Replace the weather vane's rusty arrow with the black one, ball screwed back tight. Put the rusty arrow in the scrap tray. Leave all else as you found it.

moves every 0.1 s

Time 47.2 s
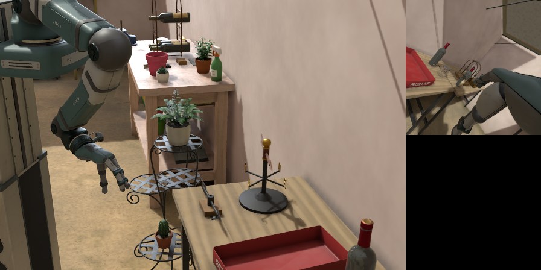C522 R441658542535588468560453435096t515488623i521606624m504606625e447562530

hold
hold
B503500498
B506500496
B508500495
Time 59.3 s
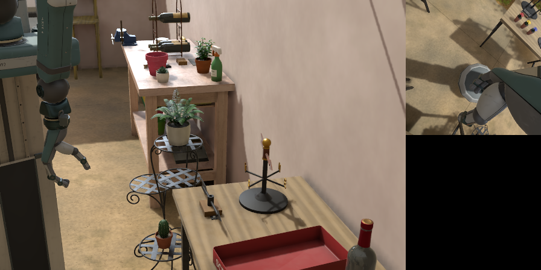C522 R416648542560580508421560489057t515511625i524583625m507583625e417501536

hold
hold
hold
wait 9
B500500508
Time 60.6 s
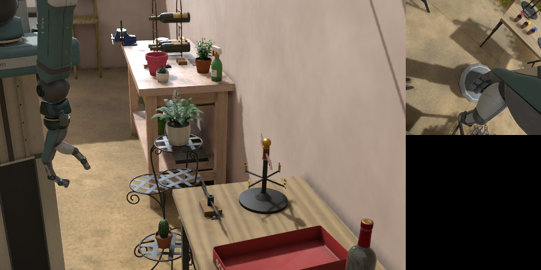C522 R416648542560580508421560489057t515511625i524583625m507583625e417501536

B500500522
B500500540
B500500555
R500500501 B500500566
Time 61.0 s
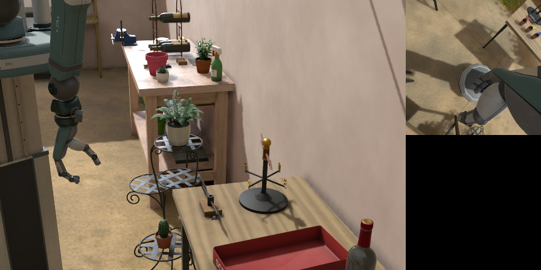C522 R423648550558580515423560480057t515511625i524583625m507583625e423501542

R500500501 B500500571
B500500571
B500500566
B500500557
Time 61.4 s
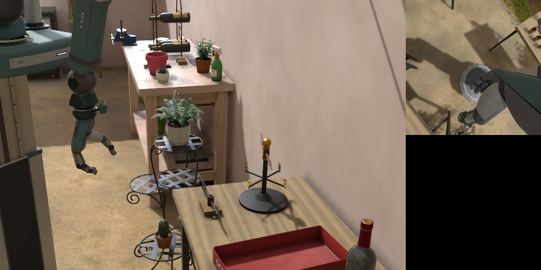C522 R431648565554580526428560465057t515511625i524583625m507583625e433502557

B500500544
B500500527
R500500499
hold
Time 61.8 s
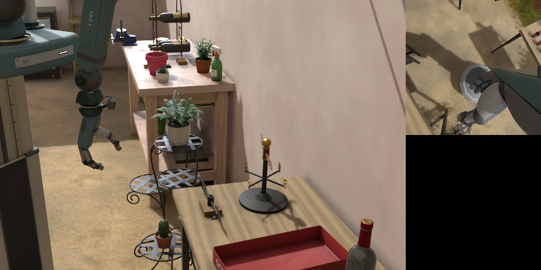C522 R433648570552580530431560460057t515511625i524583625m507583625e436502565

hold
hold
hold
R507500508500499500500
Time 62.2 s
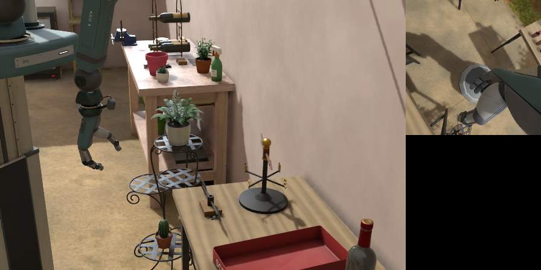C522 R433648570552580530431560460057t515511625i524583625m507583625e436501564

R516499517500497500500
R526499528500495500500
R532499536500495500500
R536499540500496500500
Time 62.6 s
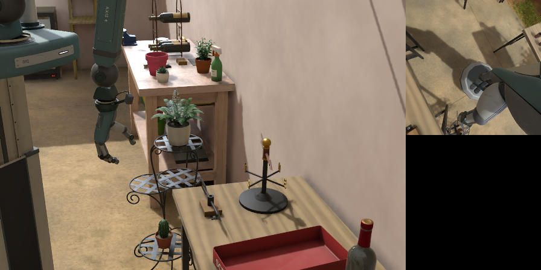C522 R444648582550580533433560456057t515511625i524583625m507583625e439501578

R538498541
R538498542500499500500
R538499542
R537499541500501499500
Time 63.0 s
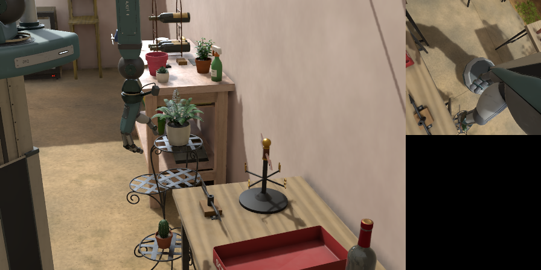C522 R460647600549580534433560455057t515511625i524583625m507583625e439500595

R535499539500502499500
R528499532500502500500
R520499523500502500500
R510499511
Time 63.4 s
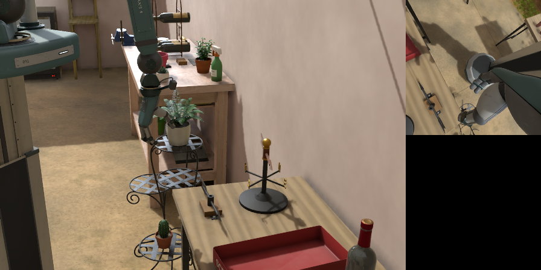C522 R470647612551580532432560457057t515511625i524583625m507583625e439502605

R504500503
R500500500
hold
hold
hold
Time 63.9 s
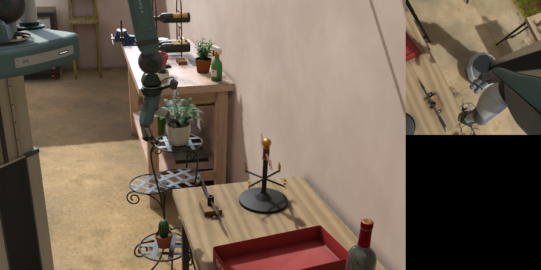C522 R471647612551580532432560457057t515511625i524583625m507583625e439502606

hold
R500499499
Re498500499
hold
R500500500e496501499
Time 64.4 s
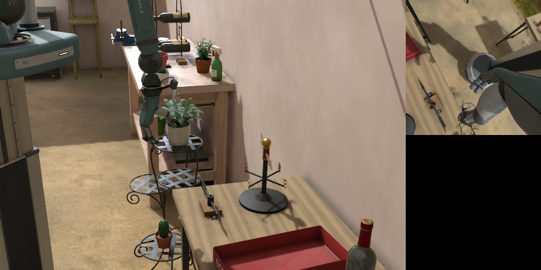C522 R471647612551580532432560457057t515511625i524583625m507583625e439502606

Re495501499
Re494501499
Re494501499
Re493502498
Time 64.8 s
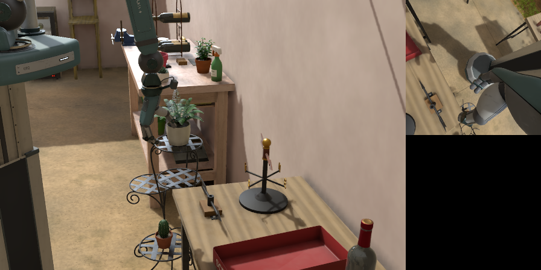C522 R471647612551580532432560457057t515511625i524583625m507583625e436503605

Re492502498
R500499500e491502498
Re490503498
Re489504497
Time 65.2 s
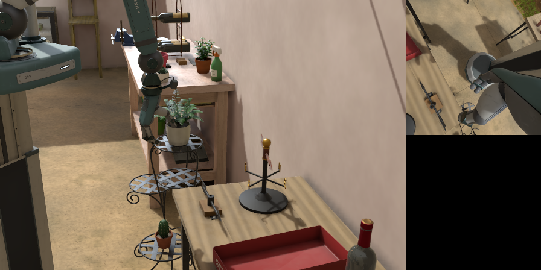C522 R471647612551580532432560457057t515511625i524583625m507583625e433504605

Re488505497
Re487505497
Re486505497
Re486506497
